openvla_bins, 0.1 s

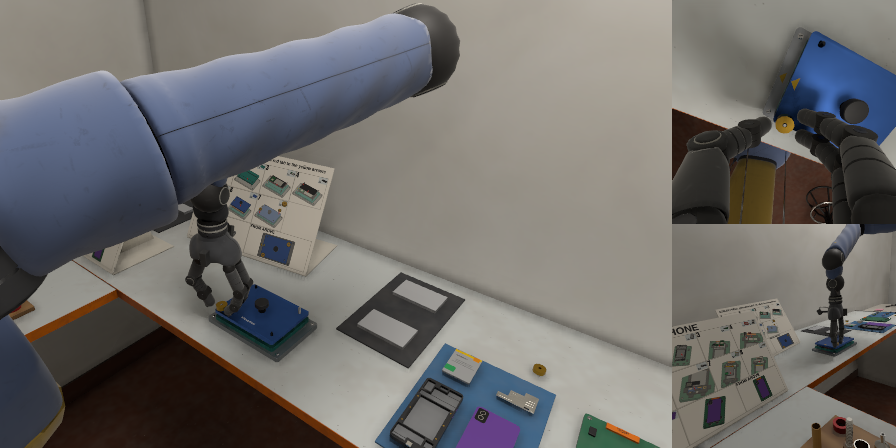R -258 172 997, -3 88 47, 97 15 -21, 32, tips 0 -28 176, 15 27 178, -15 26 178. Base. Camera 695, 4 -88 -47

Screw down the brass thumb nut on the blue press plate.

128 129 128 129 105 115 53 128 128 128 128 128 128 128 128 128 128 128 128
